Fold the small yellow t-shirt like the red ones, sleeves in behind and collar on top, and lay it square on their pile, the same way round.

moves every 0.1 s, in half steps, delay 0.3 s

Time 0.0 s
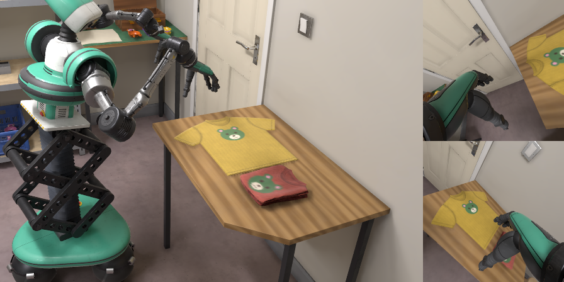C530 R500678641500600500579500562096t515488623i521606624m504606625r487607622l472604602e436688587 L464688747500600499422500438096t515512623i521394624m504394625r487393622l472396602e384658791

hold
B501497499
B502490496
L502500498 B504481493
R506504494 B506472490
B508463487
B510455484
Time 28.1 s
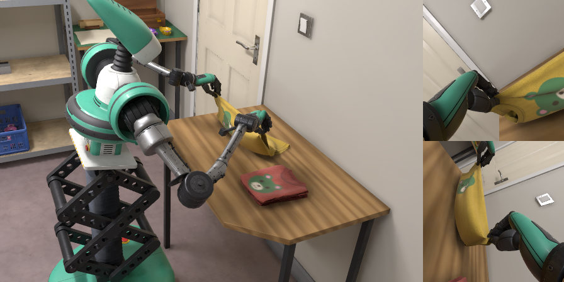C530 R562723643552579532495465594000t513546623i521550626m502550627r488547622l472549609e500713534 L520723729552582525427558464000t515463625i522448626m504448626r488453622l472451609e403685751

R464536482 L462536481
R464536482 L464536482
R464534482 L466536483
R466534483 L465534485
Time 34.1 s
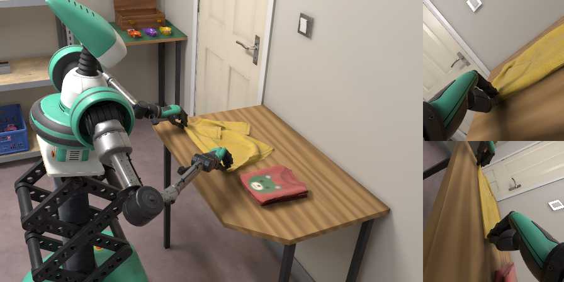C530 R528753627551580532496466594000t513546623i521550626m502551627r488547622l472549609e465715516 L486753713552582525427557464000t515463625i522448626m504448626r488453622l472451609e378694736

R497498497t504469502i500523499m502515498r501516499l502515499 L496498499500502500500t500524501i500479499m500482500r501487499l502485498
R497496495500502500500t501484501i500511500m501507499r501508498l502507499 L496496499t500513500i500488499m500491500r501492498l502493499
R497492495501506504500t500496500i500503500 L496492501499500504500t500508500i500496499
R499486496501508509500t500502500i500499500 L493488502496500507500l500499500
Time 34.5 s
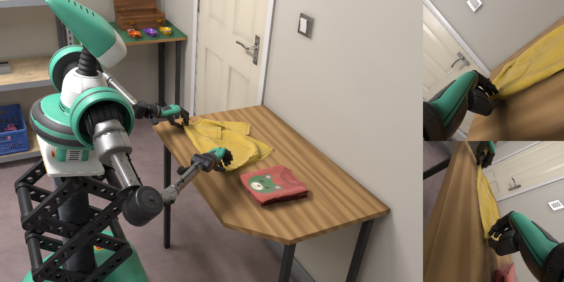C530 R528753627551580532496465594027t515527624i521569626m503570626r486571623l472573610e465715516 L486753713552582525426558464026t515473624i521432626m504432625r487430623l471427610e378693736

R498478493501510511500r500501500 L493478502495500509500i500501500
R498470493503512511500 L493472502497500510500t500499500
R498468493503512511500 L492468504498500508500
R499468491501510511500 L494466504496500507500
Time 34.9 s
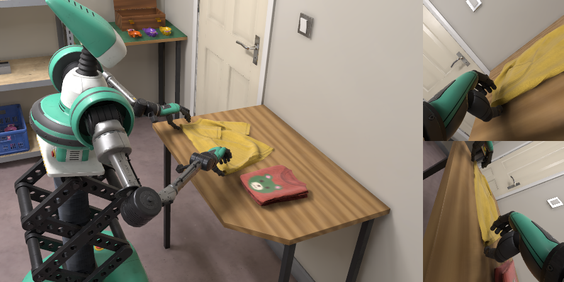C530 R527751625550581530500465594042t515518624i521575625m504574625r487574621l473577610e464715515 L485751713550583524425555464042t515482624i521425625m504425625r487425622l473423609e376692737

R502468492500512513500 L496468507494500511500
R506470494499516515500 L500470506494500513500
R509470497498520518500 L506472508493500517500
R513472498495524522500 L508472507491500520500
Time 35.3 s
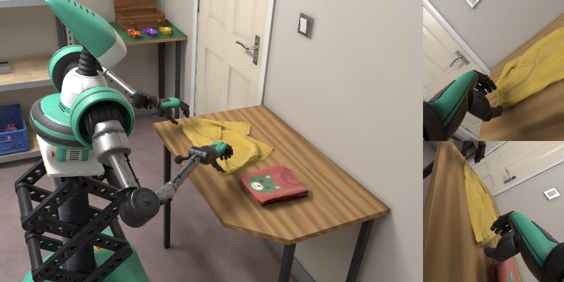C530 R527744623545585527512464593040t515519624i521575625m504574625r487575621l473577610e463715515 L483744714543588521421548462041t515481624i521426625m504425625r487425622l472423609e373687737

R518470502495526523500 L513472511491500522500
R523472501495526523500 L517472512489500522500
R527472502495526523500 L521472513489500522500
R528472503495526523500 L522472516491500522500
